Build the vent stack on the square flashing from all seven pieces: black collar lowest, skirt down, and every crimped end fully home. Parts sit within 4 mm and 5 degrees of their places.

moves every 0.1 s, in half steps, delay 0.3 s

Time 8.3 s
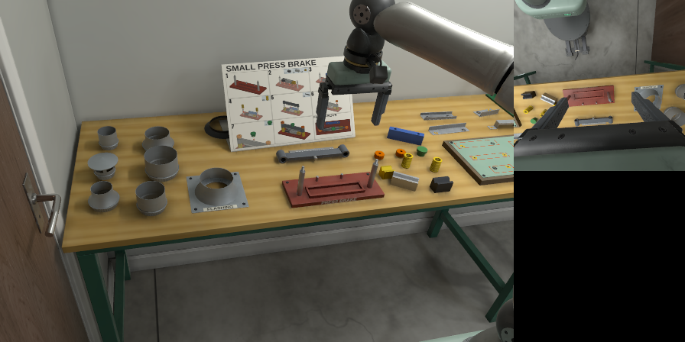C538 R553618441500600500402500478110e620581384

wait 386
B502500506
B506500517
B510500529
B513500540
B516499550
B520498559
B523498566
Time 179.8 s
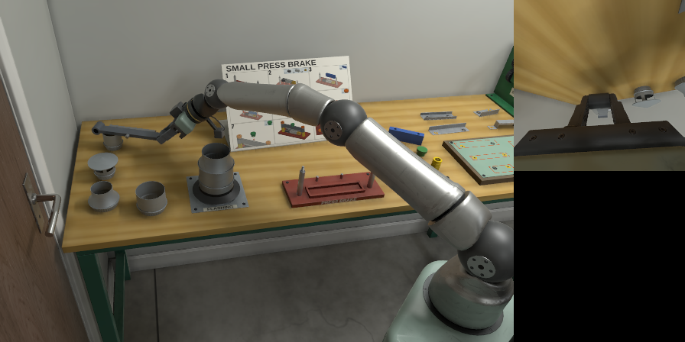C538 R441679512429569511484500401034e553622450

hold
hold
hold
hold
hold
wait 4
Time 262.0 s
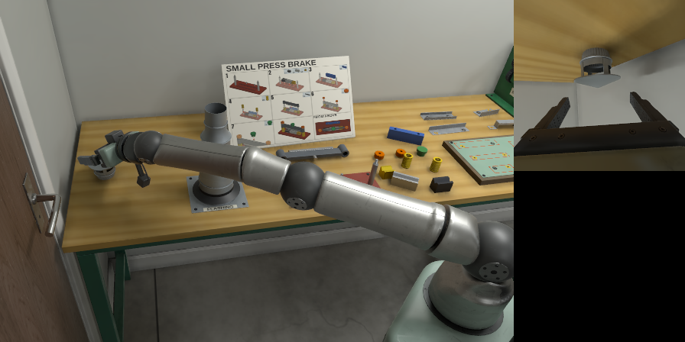C538 R405674485427544552442500418105e532644423

hold
hold
hold
hold
hold
R499510501
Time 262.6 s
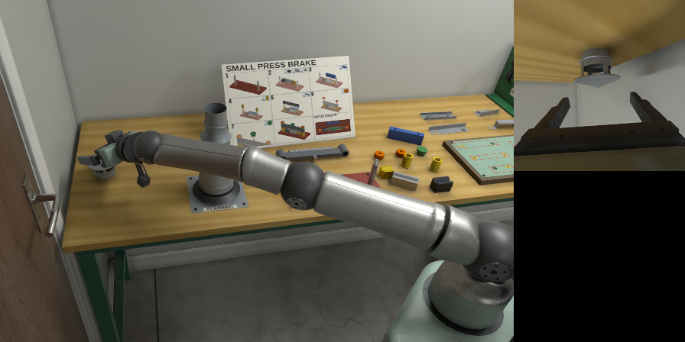C538 R405674485427544552442500418105e532644423

R497522503
R497532503
R499532501
R500530500
R499522499
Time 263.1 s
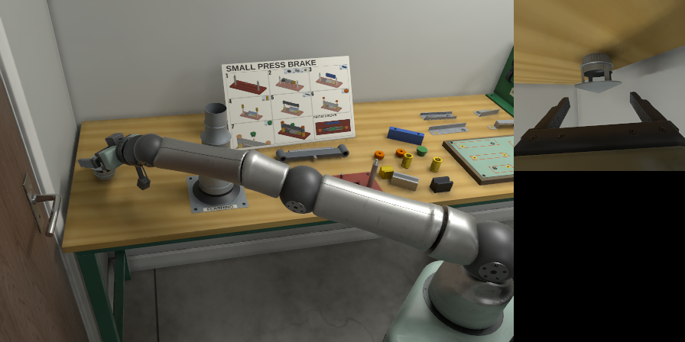C538 R404678486427544552442500419105e532649424

R499510499
hold
hold
R500500500
hold
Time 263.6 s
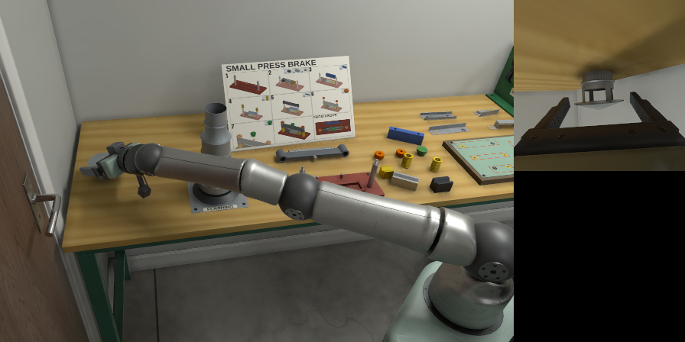C538 R404682486427544552442500419105e532653424

hold
hold
hold
hold
hold
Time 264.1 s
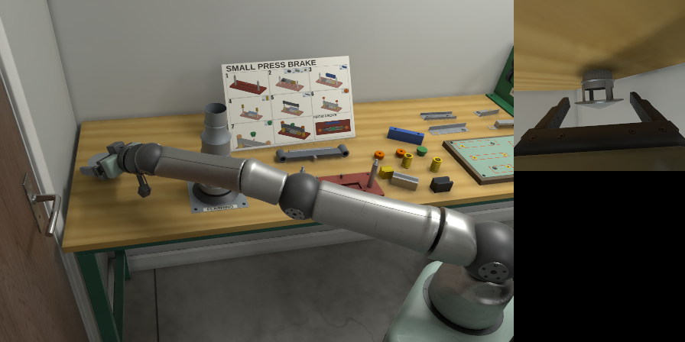C538 R404682486427544552442500418105e532653424

hold
hold
hold
hold
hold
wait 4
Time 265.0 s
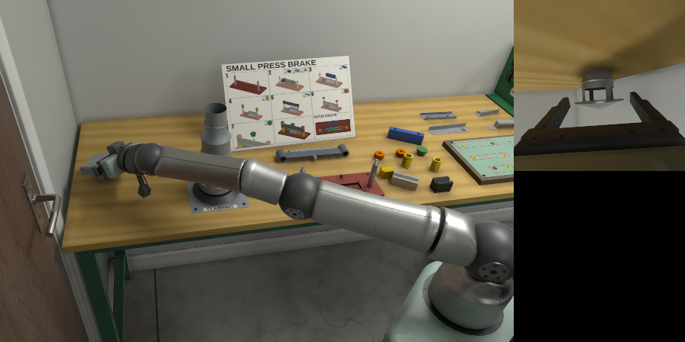C538 R404682486427544552442500418105e532653424

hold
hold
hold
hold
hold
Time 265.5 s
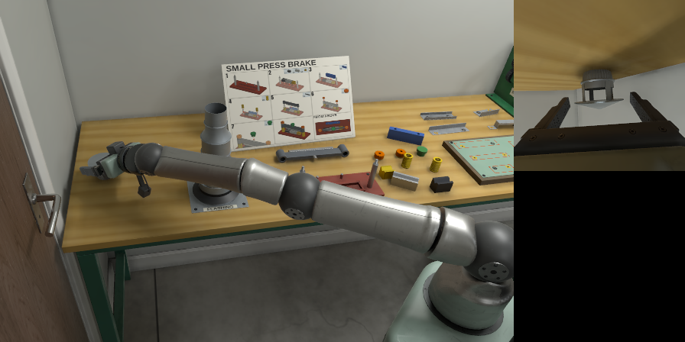C538 R404682486427544552442500418105e532653424

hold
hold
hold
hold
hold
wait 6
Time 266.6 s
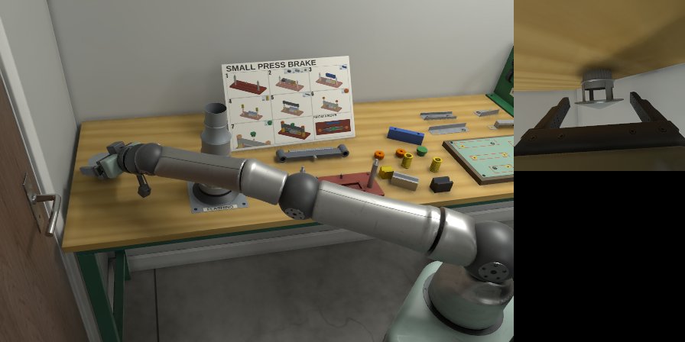C538 R404682486427544552442500418105e532653424

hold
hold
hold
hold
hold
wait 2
